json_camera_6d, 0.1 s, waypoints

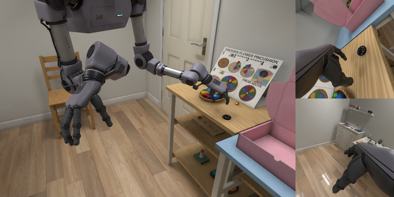R -149 88 520, 23 96 16, -61 27 -75, 96, tips 15 -12 123, 26 105 124, 5 106 125, -16 106 122, -40 102 103. L 410 13 1077, 35 72 60, -79 -11 60, 38, tips 15 -10 124, 24 -83 125, 5 -44 74, -11 -40 66, -27 -38 59. Base. Camera 566, -1 -89 -45
{"right": {"position": [-0.149, 0.088, 0.520], "rotation": [0.760, -0.070, -0.646, -0.609, 0.272, -0.746], "gripper": 0.096, "thumb": [0.015, -0.012, 0.123], "index": [0.026, 0.105, 0.124], "middle": [0.005, 0.106, 0.125], "ring": [-0.016, 0.106, 0.122], "little": [-0.040, 0.102, 0.103]}, "left": {"position": [0.410, 0.013, 1.077], "rotation": [-0.498, 0.683, -0.534, -0.793, -0.108, 0.600], "gripper": 0.038, "thumb": [0.015, -0.010, 0.124], "index": [0.024, -0.083, 0.125], "middle": [0.005, -0.044, 0.074], "ring": [-0.011, -0.040, 0.066], "little": [-0.027, -0.038, 0.059]}, "base": [0.000, 0.000, 0.000]}

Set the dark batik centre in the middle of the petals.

{"right": {"position": [-0.149, 0.088, 0.520], "rotation": [0.760, -0.070, -0.646, -0.608, 0.273, -0.745], "gripper": 0.096, "thumb": [0.015, -0.012, 0.123], "index": [0.026, 0.105, 0.124], "middle": [0.005, 0.106, 0.125], "ring": [-0.016, 0.106, 0.122], "little": [-0.040, 0.102, 0.103]}, "left": {"position": [0.421, 0.045, 1.037], "rotation": [-0.682, 0.629, -0.374, -0.629, -0.242, 0.739], "gripper": 0.038, "thumb": [0.015, -0.010, 0.124], "index": [0.024, -0.083, 0.125], "middle": [0.005, -0.043, 0.074], "ring": [-0.012, -0.040, 0.065], "little": [-0.027, -0.038, 0.059]}, "base": [0.000, 0.000, 0.000]}
